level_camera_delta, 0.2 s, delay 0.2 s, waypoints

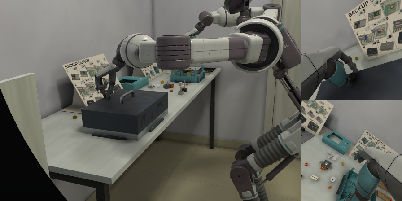R 250 312 2166, 0 100 0, -92 0 39, 119, tips 21 -28 143, 30 144 145, 6 145 145. L -236 407 1484, -4 100 0, 99 4 -13, 0, tips 5 -44 153, 40 -73 155, 9 -55 87. Base. Camera 1325, -1 29 96, 100 4 0

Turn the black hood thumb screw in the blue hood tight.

R500500500500500500500t500500500m500499501 L500501500501500500515t512511500i489490500m500500500 B500500500
